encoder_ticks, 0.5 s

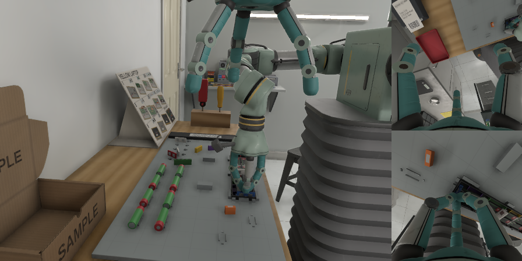R joints 88 -8 -101 91 -121 95 -19, 383 144 45, 0 1 -100, 0 -100 -1, 0, tips 0 -7 147, 6 3 147, -7 3 147. L joints 136 63 -112 94 -121 138 -102, 423 424 335, 0 0 -100, 17 -99 0, 142, tips 0 82 147, 71 -41 147, -71 -41 147. Torso joints 386. Base. Camera 450 828 376, 9 -96 -27, -99 -10 3
3053,1952,902,3084,673,3126,1836,0,0,-7,147,6,3,147,-7,3,147,3592,2767,773,3121,668,3617,885,142,0,82,147,71,-41,147,-71,-41,147,386,0,0,2048

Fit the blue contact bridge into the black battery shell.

3077,1958,916,3098,691,3142,1837,24,0,-20,147,18,11,147,-17,10,147,3595,2767,774,3125,667,3619,886,142,0,82,147,71,-41,147,-71,-41,147,386,0,0,2048
